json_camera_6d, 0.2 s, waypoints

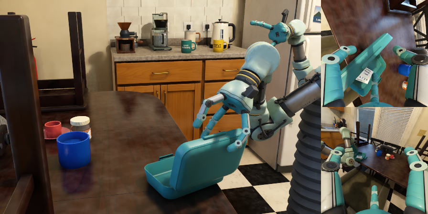R 437 -293 1256, -77 26 -58, -58 10 81, 142, tips 0 -82 147, 71 41 147, -71 41 147. L 124 68 733, -56 81 -15, -64 -55 -53, 96, tips 0 56 147, 48 -28 147, -49 -28 147. Camera 464, 0 -95 -30
{"right": {"position": [0.437, -0.293, 1.256], "rotation": [-0.270, -0.960, -0.078, -0.580, 0.097, 0.809], "gripper": 0.142, "thumb": [0.000, -0.082, 0.147], "index": [0.071, 0.041, 0.147], "middle": [-0.071, 0.041, 0.147]}, "left": {"position": [0.124, 0.068, 0.733], "rotation": [0.517, 0.204, -0.831, -0.643, -0.548, -0.534], "gripper": 0.096, "thumb": [0.000, 0.056, 0.147], "index": [0.048, -0.028, 0.147], "middle": [-0.049, -0.028, 0.147]}}

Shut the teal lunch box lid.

{"right": {"position": [0.437, -0.293, 1.256], "rotation": [-0.269, -0.960, -0.078, -0.580, 0.096, 0.809], "gripper": 0.142, "thumb": [0.000, -0.082, 0.147], "index": [0.071, 0.041, 0.147], "middle": [-0.071, 0.041, 0.147]}, "left": {"position": [0.105, 0.064, 0.754], "rotation": [0.512, 0.144, -0.847, -0.651, -0.578, -0.492], "gripper": 0.096, "thumb": [0.000, 0.055, 0.147], "index": [0.047, -0.029, 0.147], "middle": [-0.049, -0.028, 0.147]}}
